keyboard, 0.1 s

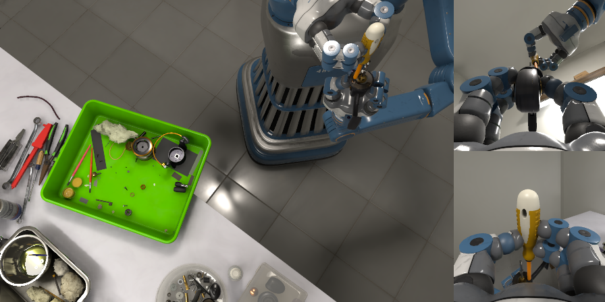R 192 429 295, 59 -1 -81, -78 24 -57, 11, tips 0 -18 107, 16 17 109, -15 15 109. L 236 575 312, -15 -99 -6, -96 14 23, 22, tips 0 23 115, 15 -22 117, -16 -23 116. Camera 901, 0 95 31, 100 0 0

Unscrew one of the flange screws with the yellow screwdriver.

R> x11 L> x15 index 2 0 0
